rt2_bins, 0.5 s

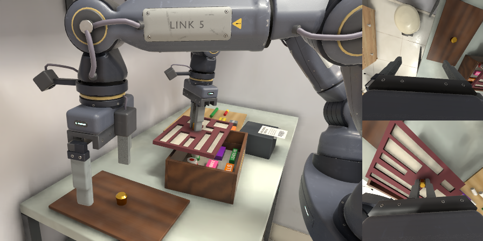R 497 8 134, 3 2 -100, 64 -77 1, 15. L 562 379 177, 0 0 -100, 0 -100 0, 110. Base. Camera 361 716 416, 23 -91 -35, -96 -26 5

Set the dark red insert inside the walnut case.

0 98 131 118 129 126 135 236 128 128 128 128 128 128 0 128 128 128
